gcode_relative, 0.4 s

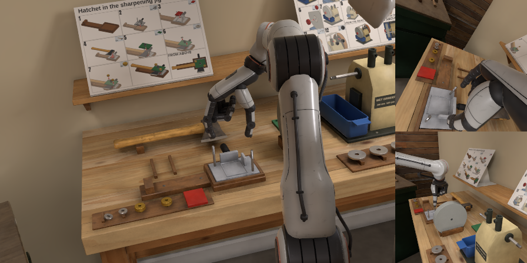R 227 -533 133, 0 12 -99, 100 -1 0, 55, tips 22 14 177, 22 119 178, 9 62 105, -14 57 91, -31 56 82. Base. Camera 142 664 743, 13 -88 -45, -99 -10 -10

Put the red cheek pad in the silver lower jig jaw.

G91 G1 X0.0 Y0.0 Z0.0 A0.0 B0.0 C0.0 S98.0
M100 (thumb) 0.4 -27.9 -2.9
M100 (index) 0.3 25.7 -2.9
M100 (ring) 0.0 0.2 2.2
M100 (little) 0.9 -0.1 1.1
